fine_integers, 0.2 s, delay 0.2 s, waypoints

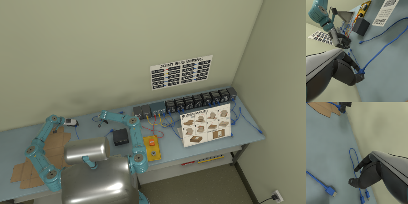R 606 15 108, 4 -17 -98, 81 58 -7, 14, tips 15 26 125, 15 68 126, 6 43 74. L 605 264 136, 34 -1 -94, 3 100 0, 3, tips 16 -34 124, 16 -59 125, 6 -45 62. Base. Camera -391 -290 1492, 63 -8 -78, -19 -98 -5
60633,1519,10814,13816,26883,-2006,1394,1510,2636,12469,1515,6754,12559,581,4307,7442,60480,26383,13594,455,27993,-42,333,1621,-3358,12360,1591,-5882,12500,642,-4500,6228,0,0,0

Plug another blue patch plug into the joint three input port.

58256,-267,7814,13553,27036,-4565,1387,1495,2640,12471,1521,6770,12478,567,4322,7469,60473,26463,13621,496,28003,-69,0,1832,-5023,11774,1889,-4222,11863,639,-4504,6221,5,-6,-3
